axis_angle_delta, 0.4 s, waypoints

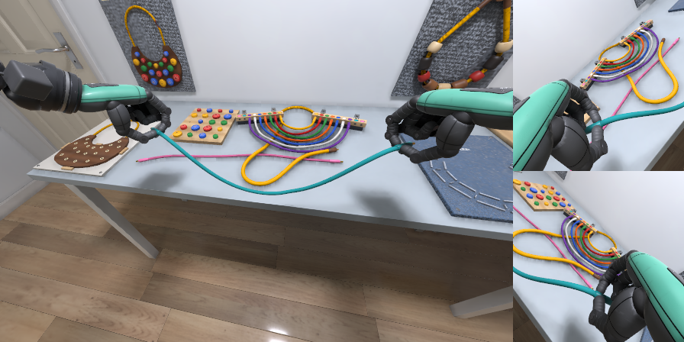R 501 -166 174, 15 20 -97, 89 40 22, 0, tips 17 39 105, 19 56 108, 6 45 63, -10 43 56, -22 41 51. L 507 280 174, 15 -21 -97, -89 40 -23, 0, tips 16 -38 105, 19 -55 108, 6 -45 63, -10 -43 56, -22 -42 51. Base. Head 10 27. Camera 217 16 378, 70 16 -69, 17 -98 -5

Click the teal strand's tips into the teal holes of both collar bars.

right position: 0.9 0.0 0.0; rotation: 0.31 -0.29 0.90 18.1; gripper: 0.0; thumb: 0.4 2.2 -1.6; index: 0.5 -2.3 -1.8; middle: 0.0 0.0 0.0; ring: 0.0 0.0 0.0; little: 0.0 0.0 0.0
left position: 0.9 -3.7 0.0; rotation: -0.31 -0.27 -0.91 18.7; gripper: 0.0; thumb: 0.5 -2.3 -1.6; index: 0.5 2.3 -1.8; middle: 0.0 0.1 0.0; ring: 0.0 0.0 0.0; little: 0.1 0.1 0.0
base: 0.0 0.0 0.0
head: 0.1 0.0
